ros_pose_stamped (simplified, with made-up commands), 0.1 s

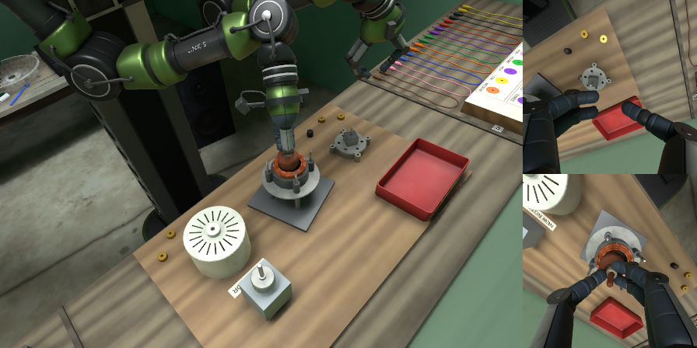R 498 72 189, 0 0 -100, -77 64 0, 7, tips 0 -13 145, 12 11 147, -12 12 147. L 506 360 214, 0 0 -100, 53 85 0, 28, tips 0 23 130, 12 -22 131, -12 -22 131. Base. Camera 841 -254 658, -53 39 -75, 69 72 -11
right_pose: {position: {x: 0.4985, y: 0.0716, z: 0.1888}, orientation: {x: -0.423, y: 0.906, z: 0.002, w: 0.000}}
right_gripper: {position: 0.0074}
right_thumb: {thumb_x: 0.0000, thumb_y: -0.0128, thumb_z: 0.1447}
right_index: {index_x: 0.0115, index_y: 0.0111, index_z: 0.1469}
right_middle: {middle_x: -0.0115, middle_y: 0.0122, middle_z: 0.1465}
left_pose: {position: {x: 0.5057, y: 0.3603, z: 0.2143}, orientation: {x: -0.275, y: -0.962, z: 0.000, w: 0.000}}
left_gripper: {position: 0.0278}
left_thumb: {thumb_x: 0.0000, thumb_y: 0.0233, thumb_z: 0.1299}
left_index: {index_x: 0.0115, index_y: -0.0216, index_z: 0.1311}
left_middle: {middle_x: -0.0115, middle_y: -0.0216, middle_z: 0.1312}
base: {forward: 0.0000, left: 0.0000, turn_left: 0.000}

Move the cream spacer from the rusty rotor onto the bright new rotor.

right_pose: {position: {x: 0.4995, y: 0.0704, z: 0.1990}, orientation: {x: -0.423, y: 0.906, z: 0.002, w: 0.000}}
right_gripper: {position: 0.0000}
right_thumb: {thumb_x: 0.0000, thumb_y: -0.0089, thumb_z: 0.1435}
right_index: {index_x: 0.0115, index_y: 0.0063, index_z: 0.1450}
right_middle: {middle_x: -0.0115, middle_y: 0.0074, middle_z: 0.1448}
left_pose: {position: {x: 0.5056, y: 0.3603, z: 0.2144}, orientation: {x: -0.275, y: -0.962, z: -0.001, w: 0.001}}
left_gripper: {position: 0.0277}
left_index: {index_x: 0.0115, index_y: -0.0209, index_z: 0.1311}
left_middle: {middle_x: -0.0115, middle_y: -0.0210, middle_z: 0.1312}
base: {forward: 0.0001, left: -0.0001, turn_left: 0.000}
